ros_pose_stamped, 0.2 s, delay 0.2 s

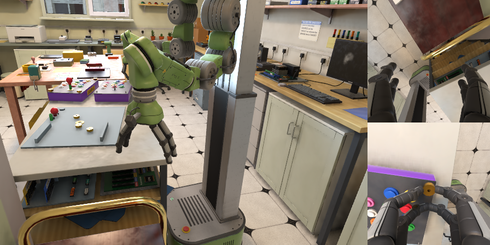R 292 -587 75, 1 14 -99, -100 9 0, 17, tips 18 -16 145, 18 18 146, -18 4 140, -18 -5 140. L 417 462 138, 0 0 -100, 79 -62 0, 126, tips 18 74 147, 18 -74 147, -18 -74 147, -18 74 147. Base. Camera 536 1050 494, -33 -85 -41, -94 35 3
right_pose: {position: {x: 0.2917, y: -0.5869, z: 0.0746}, orientation: {x: -0.673, y: 0.736, z: 0.048, w: 0.051}}
right_gripper: {position: 0.0174}
right_thumb: {thumb_x: 0.0185, thumb_y: -0.0157, thumb_z: 0.1448}
right_index: {index_x: 0.0184, index_y: 0.0176, index_z: 0.1456}
right_middle: {middle_x: -0.0184, middle_y: 0.0038, middle_z: 0.1396}
right_ring: {ring_x: -0.0184, ring_y: -0.0050, ring_z: 0.1400}
left_pose: {position: {x: 0.4169, y: 0.4616, z: 0.1384}, orientation: {x: -0.899, y: -0.438, z: 0.001, w: 0.000}}
left_gripper: {position: 0.1261}
left_thumb: {thumb_x: 0.0184, thumb_y: 0.0740, thumb_z: 0.1466}
left_index: {index_x: 0.0184, index_y: -0.0741, index_z: 0.1465}
left_middle: {middle_x: -0.0184, middle_y: -0.0741, middle_z: 0.1465}
left_ring: {ring_x: -0.0184, ring_y: 0.0741, ring_z: 0.1465}
base: {forward: 0.0000, left: 0.0000, turn_left: 0.000}

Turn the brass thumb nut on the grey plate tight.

right_pose: {position: {x: 0.3033, y: -0.5953, z: 0.0748}, orientation: {x: -0.304, y: 0.950, z: 0.022, w: 0.065}}
right_gripper: {position: 0.0029}
right_thumb: {thumb_x: 0.0185, thumb_y: 0.0248, thumb_z: 0.1161}
right_index: {index_x: 0.0184, index_y: -0.0370, index_z: 0.0983}
right_middle: {middle_x: -0.0184, middle_y: -0.0353, middle_z: 0.1055}
right_ring: {ring_x: -0.0184, ring_y: 0.0344, ring_z: 0.1047}
left_pose: {position: {x: 0.4166, y: 0.4616, z: 0.1386}, orientation: {x: -0.899, y: -0.438, z: 0.001, w: -0.001}}
base: {forward: 0.0000, left: 0.0001, turn_left: 0.000}
